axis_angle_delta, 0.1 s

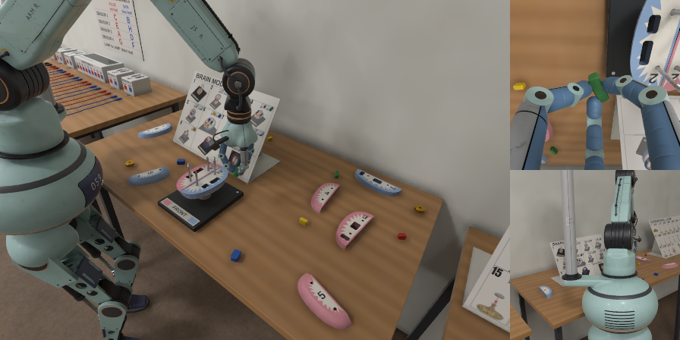R 508 -74 149, 0 0 -100, -21 98 0, 13, tips 0 -12 145, 16 9 147, -12 6 145. Base. Camera 446 -705 598, 14 80 -58, 99 -14 4

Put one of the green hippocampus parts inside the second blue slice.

position: -3.0 1.5 2.5; rotation: 0.03 0.02 -1.00 15.0; gripper: 0.0; thumb: 0.0 0.2 -0.1; index: -1.0 -0.6 -0.5; middle: 0.5 0.4 -0.1
base: 0.0 0.0 0.0
